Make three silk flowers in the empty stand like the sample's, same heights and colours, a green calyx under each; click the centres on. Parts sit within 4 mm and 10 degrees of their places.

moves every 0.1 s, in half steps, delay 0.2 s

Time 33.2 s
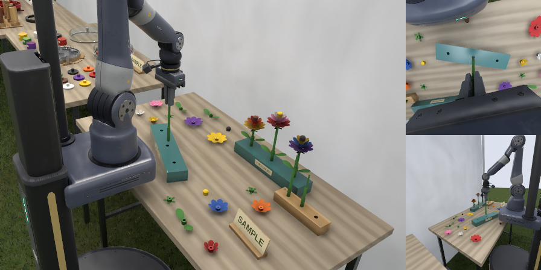C530 R481662577500600500433499575007e447543528

R500516498
R500516498
R500510498
hold
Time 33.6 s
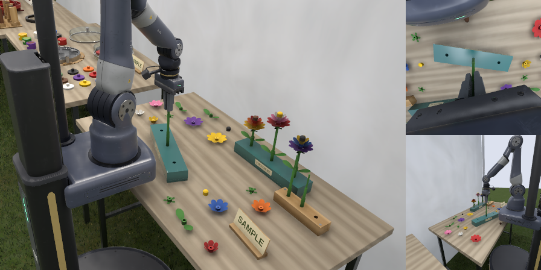C530 R481666577499600500433499575007e450544532

hold
R500512498
R500526498
R502532500
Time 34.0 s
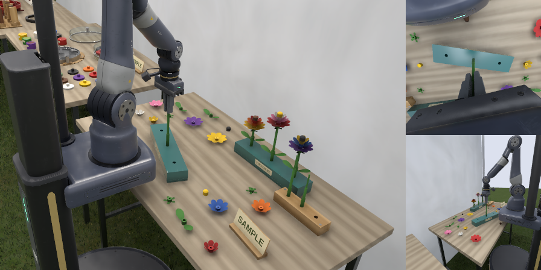C530 R481668577500600501433499575007e450544533

R500528500
R500518498
R500508498500500500512
hold
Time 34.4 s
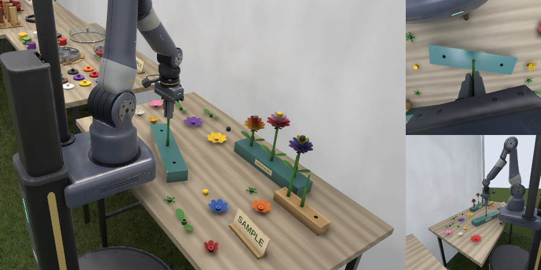C530 R481674577499600500433499575007e454545538

hold
hold
hold
hold
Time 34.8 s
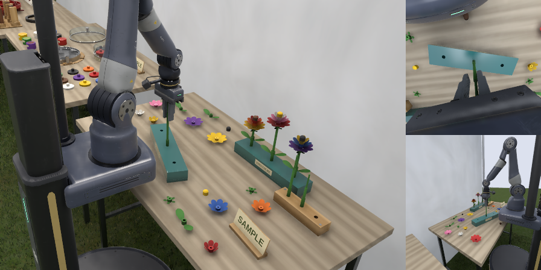C530 R481675577499600500433499575019e454545538

hold
hold
R500474498
R500446498
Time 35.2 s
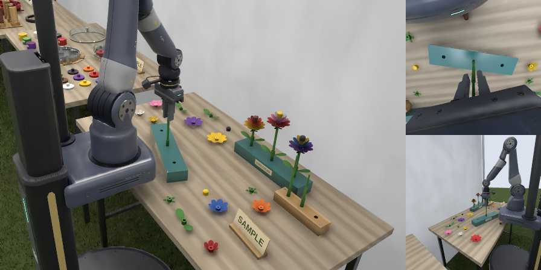C530 R481674577499600500433499575019e454545538

R500424498
R502412498500500500505
R509422493
R520440487498502500500
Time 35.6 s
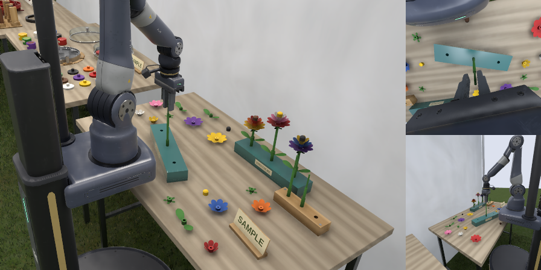C530 R481659577500600501433499575021e446543526

R548464474498506500500
R574480460500508500500
R590492450500510500500
R594500444500512500500
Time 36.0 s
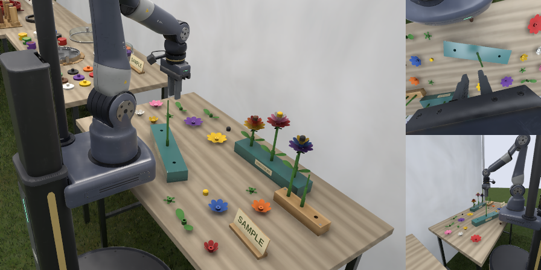C530 R490650571500600500436499577024e442543521

R596504444498512500500
R596506446498512498500
R596508446498512498500
R594510446498512498500
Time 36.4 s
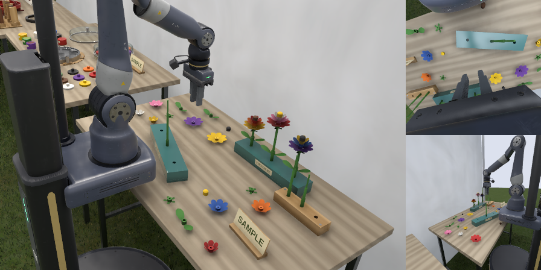C530 R510650559499600500443499582024e450543525

R594510444500512498500
R594508446500512498500
R596508444498514500500
R596510444498514500500
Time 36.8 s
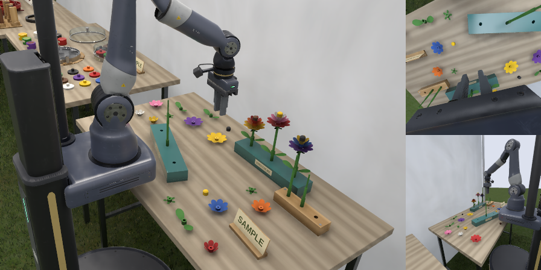C530 R530652547500600501451499587024e463545527

R596510446498514498500
R594510446500512498500
R592510448500512500500
R594510446500512500500
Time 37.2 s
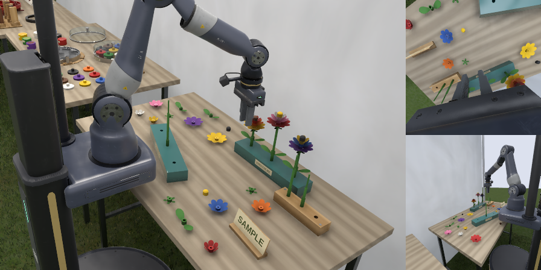C530 R550654534500600500460500591024e478550526

R594508446498512498500
R592508448498510498500
R590512448500510498500
R585518451500510498500
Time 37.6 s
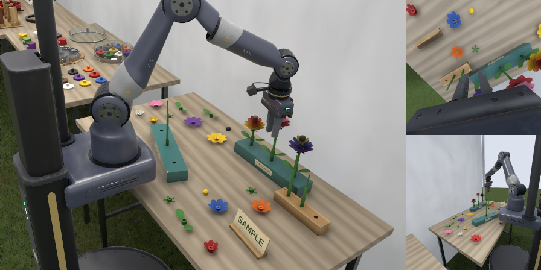C530 R570656522499600500468500595024e494559522

R564522462
R540524475498504500500
R518516488
R505504497500502498500
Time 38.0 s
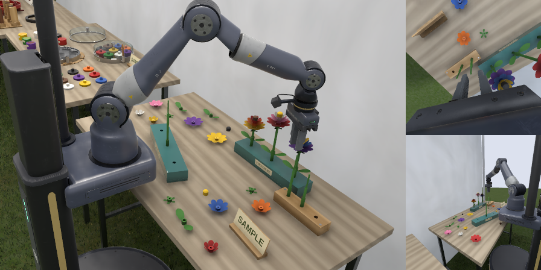C530 R584661513499600500473500596024e506569518

R498498500
hold
hold
hold
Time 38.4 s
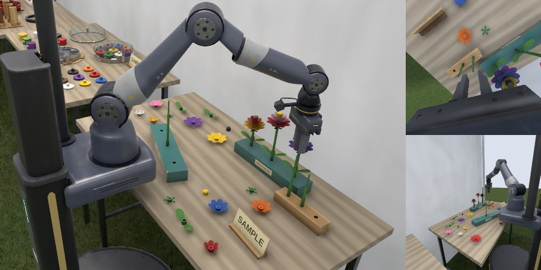C530 R585661513500600500474500596024e507570518

R496498501
hold
hold
R498498500
hold
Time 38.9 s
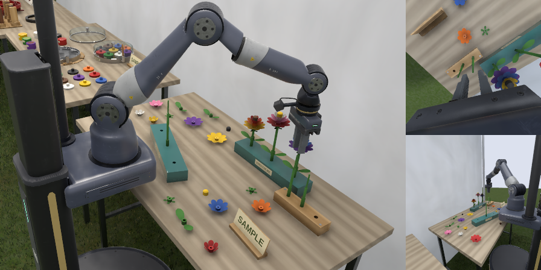C530 R585661513500600500474500596024e506569518

hold
R498526500
R498554500
R498572500
R498572498
R496566497
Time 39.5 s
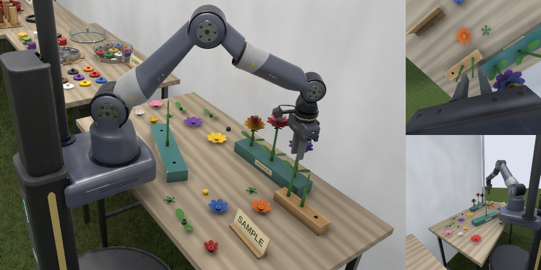C530 R584671513500600500473500596024e509573518

R496554497
R498534500
R498518500
R498508500
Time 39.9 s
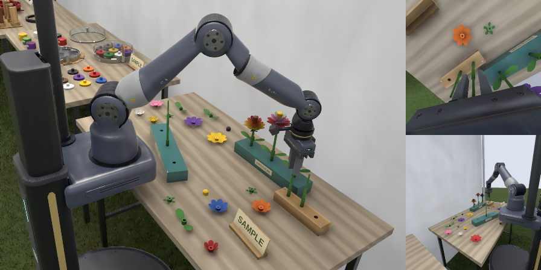C530 R584683513500600500473500596024e514577517

hold
hold
R500498500500500500495
hold
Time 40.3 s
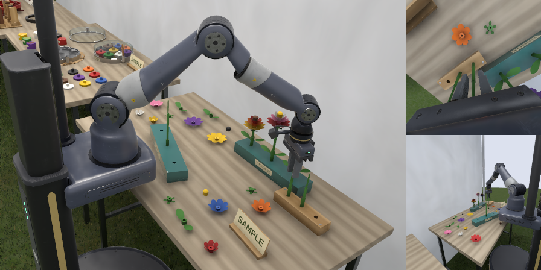C530 R584684513500600500473500596024e514578517

R498498500500500500495
hold
R498498500500500500495
hold
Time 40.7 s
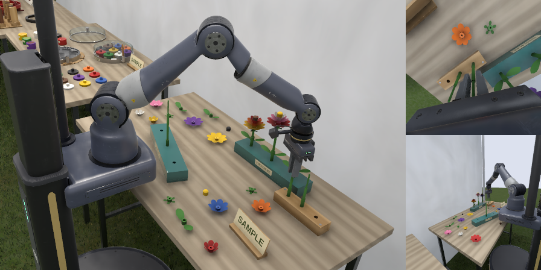C530 R584684513500600500473500596015e514578517

R498500500500500500497
hold
hold
hold
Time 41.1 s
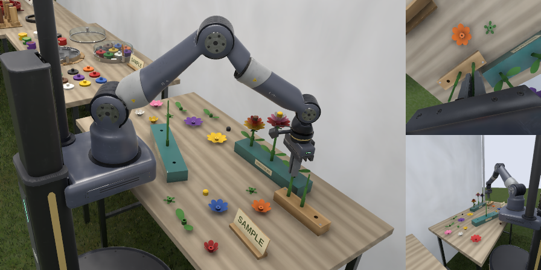C530 R584684513500600500473500596008e514578517

R498500500500500500497
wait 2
R498472500
R496444499
R492430503
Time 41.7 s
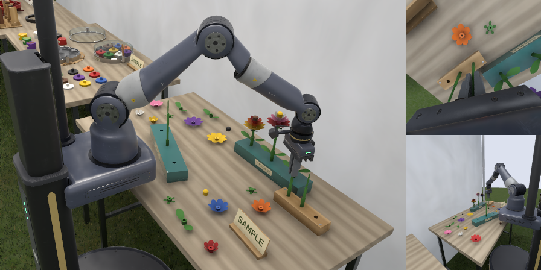C530 R584682513500600500473500596007e513577517

R479434507500498500500
R449446517500494500500
R420462527500492500500
R400474535500492500500
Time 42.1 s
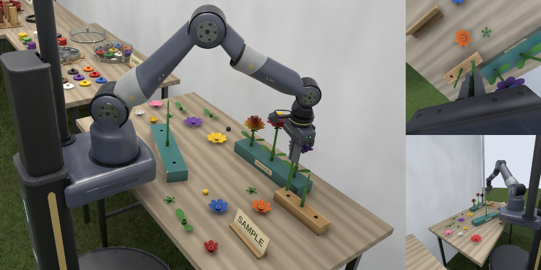C530 R579669515500600500472500596007e505568519

R394484538500492500500
R392488538500490500500
R394490536500488502500
R392492538500488502500
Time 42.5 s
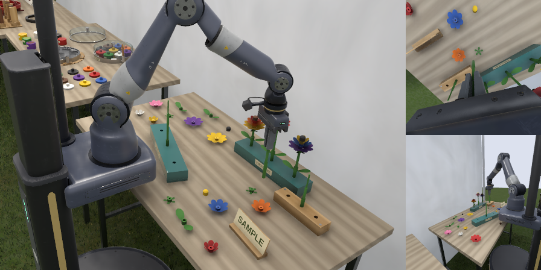C530 R558665523501600500465501594007e489556522

R394492538502490500500
R394492536502490500500
R392492536500488502500
R394494536500488502500
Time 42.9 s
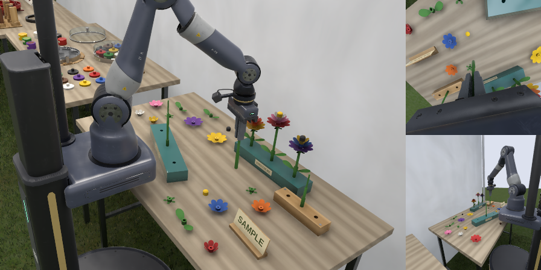C530 R535663532501600500458500591007e472548525

R396494538500490502500
R396494538502490502500
R394494538502490500500
R398496535500492500500
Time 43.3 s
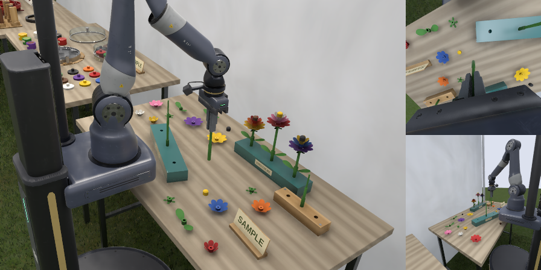C530 R512662542500600500450500587007e454544525

R403502533500492502500
R426512526502494502500
R453518518502496502500
R479514509
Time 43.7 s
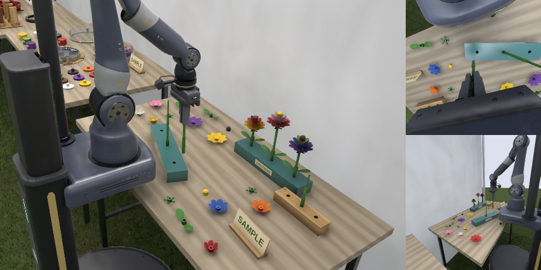C530 R492663549501600500445501584007e441543520

hold
hold
hold
hold
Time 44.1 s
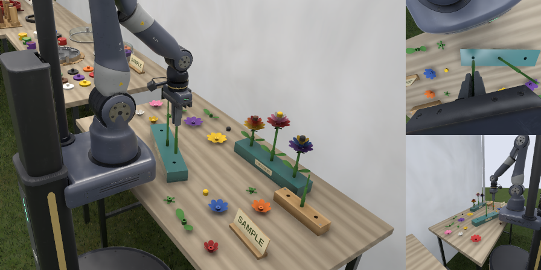C530 R490665550500600500445500583007e442543521

hold
R504500499
hold
hold
R500500500
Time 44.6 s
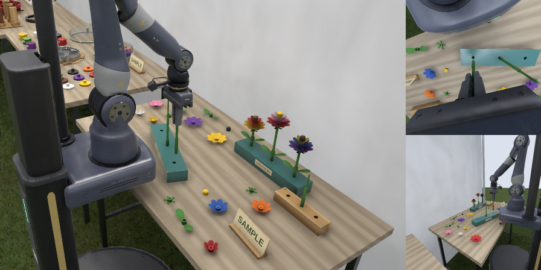C530 R490665550500600500444500583007e442543521

hold
R500502500
R496516497
R493530495
R495534495
R495534495
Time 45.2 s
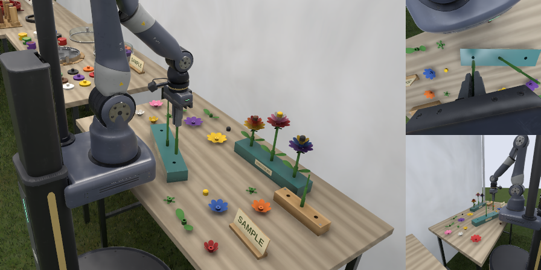C530 R489667550500600500445500583007e445543523

R498526498
R498518498
R500516498
R500516500
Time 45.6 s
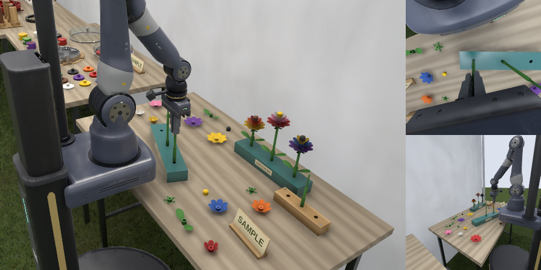C530 R489674550500600500444500583007e451543526

R500510500
hold
R500500498
hold
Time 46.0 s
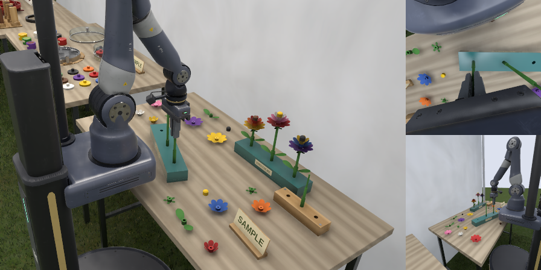C530 R489676550500600500444500583007e453544528

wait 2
R500514500
R500526500
R500530498
R500528498
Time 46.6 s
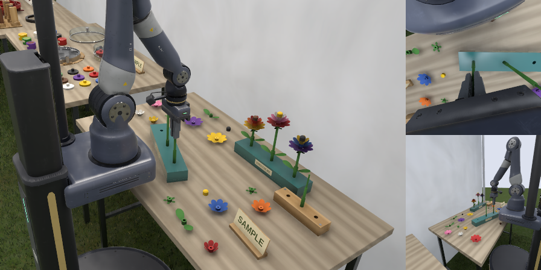C530 R488679550500600500444500583007e457545530

R500518498
R500508500500500500513
hold
hold
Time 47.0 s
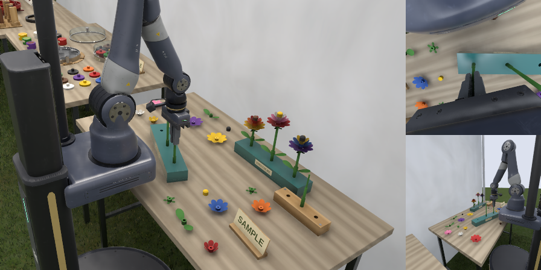C530 R489683550500600500444500583007e462546533

hold
hold
hold
hold
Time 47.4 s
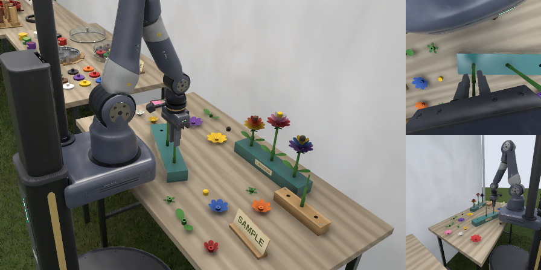C530 R488684550499600500444500583020e463546534

R502472498
R502444500
R498420500
R500410498500500500504
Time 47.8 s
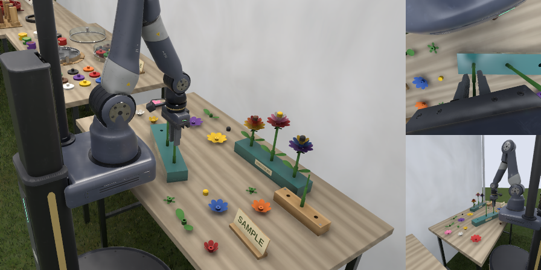C530 R489680550500600500444500583020e455544529

R513422494
R530442488500502500500
R558466476500504500500
R586482463500506500500
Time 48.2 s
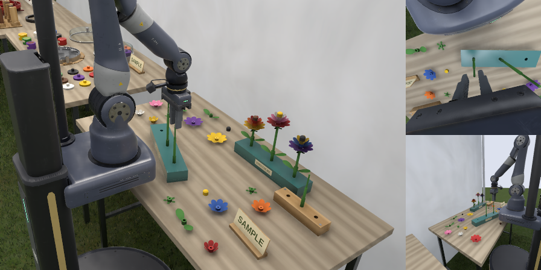C530 R490662549500600500445500583024e439543519

R599494457498506500500
R605500456498506500500
R605506456498506500500
R605508454500506500500
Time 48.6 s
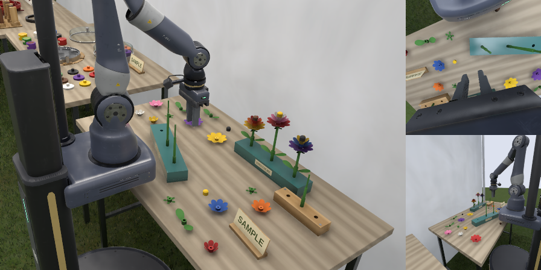C530 R508659540500600500448500585024e450543523

R603508455500508500500
R605508456498508498500
R603508457498506498500
R603510457500508498500
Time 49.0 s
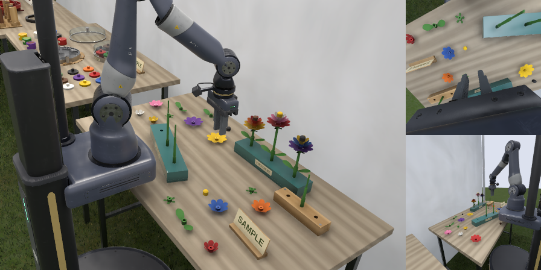C530 R530660530499600501453499588024e469547523

R605510456500508500500
R603508455498508500500
R603508455498508498500
R601508457500506498500
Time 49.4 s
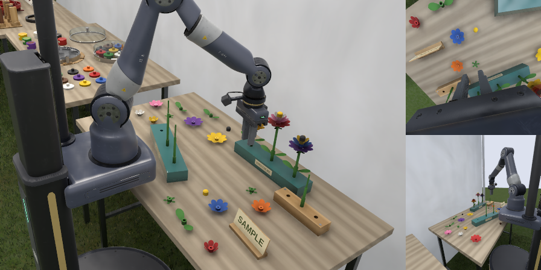C530 R552662520499600500458499591024e486554520

R601508457500506498500
R601510455500506498500
R599512457498506498500
R594516460498506500500
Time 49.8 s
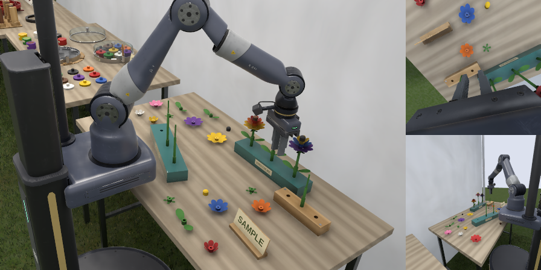C530 R574664510500600500462500593024e502566516

R573522469
R545526480500502498500
R521514491
hold
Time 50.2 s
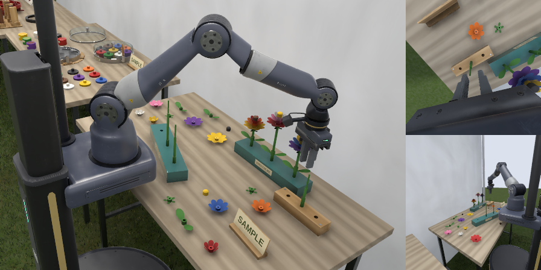C530 R592669501499600500466500594024e515579512

hold
hold
hold
hold
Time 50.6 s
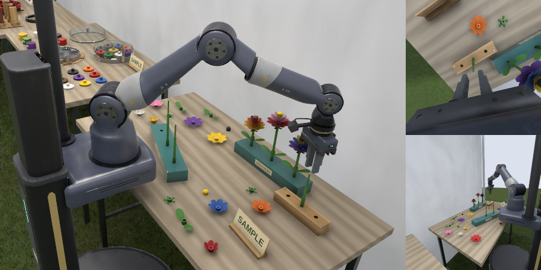C530 R593670500500600500466500594024e515580512

R496498501
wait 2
R498498500
hold
R498502500
R498524500
R496550499
